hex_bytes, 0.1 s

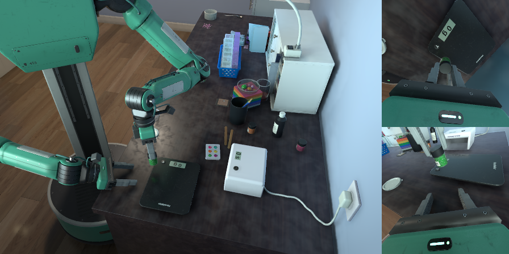R -216 843 665, 88 39 26, 28 -1 -96, 66. L -139 758 693, 10 98 -19, 22 -21 -95, 31. Camera 857, 0 68 74, 100 0 0

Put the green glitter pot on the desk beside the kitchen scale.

80080080080080080066171082F8448A17C78CCFDD
